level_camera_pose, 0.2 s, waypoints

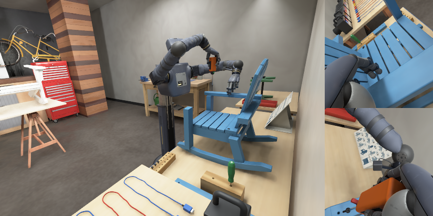R 392 78 1301, -1 100 -3, 99 1 13, 37, tips 18 20 124, 20 71 126, 4 73 126, -12 65 122, -28 67 109. L 509 287 1206, 0 100 0, 61 0 79, 74, tips 15 -2 125, 24 -91 126, 7 -91 126, -10 -40 65, -21 -39 59. Base. Camera 664, -2 30 95, 100 7 0
R598519575499600497599501513037t500500500i500500500m500500500r500500500l500500500 L627572552500600500561500579074t500500500i500500500m500500500r500500500l500500500 B500500500

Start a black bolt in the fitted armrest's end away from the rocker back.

R598519575499600497599501513022t500528492i500484496m500487496r501500500 L627567552500600500561500579074
